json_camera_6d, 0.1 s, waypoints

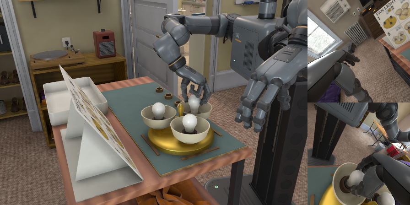R 149 -11 960, 3 91 41, 96 9 -27, 40, tips 17 19 123, 26 76 125, 6 75 125, -14 43 56. L 226 18 528, 4 91 42, 88 -23 42, 96, tips 17 13 122, 29 -106 123, 6 -107 125, -18 -107 121. Camera 518, -3 -91 -41
{"right": {"position": [0.149, -0.011, 0.960], "rotation": [0.282, -0.399, 0.873, 0.959, 0.091, -0.268], "gripper": 0.040, "thumb": [0.017, 0.019, 0.123], "index": [0.026, 0.076, 0.125], "middle": [0.006, 0.075, 0.125], "ring": [-0.014, 0.043, 0.056]}, "left": {"position": [0.226, 0.018, 0.528], "rotation": [-0.475, -0.350, 0.808, 0.879, -0.227, 0.419], "gripper": 0.096, "thumb": [0.017, 0.013, 0.122], "index": [0.029, -0.106, 0.123], "middle": [0.006, -0.107, 0.125], "ring": [-0.018, -0.107, 0.121]}}

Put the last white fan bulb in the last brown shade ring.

{"right": {"position": [0.149, -0.010, 0.961], "rotation": [0.285, -0.394, 0.874, 0.958, 0.088, -0.273], "gripper": 0.025, "thumb": [0.018, 0.037, 0.119], "index": [0.025, 0.065, 0.124], "middle": [0.006, 0.065, 0.122], "ring": [-0.013, 0.043, 0.056]}, "left": {"position": [0.225, 0.018, 0.528], "rotation": [-0.475, -0.346, 0.809, 0.879, -0.227, 0.419], "gripper": 0.096, "thumb": [0.017, 0.013, 0.122], "index": [0.029, -0.106, 0.123], "middle": [0.006, -0.107, 0.125], "ring": [-0.018, -0.107, 0.121]}}
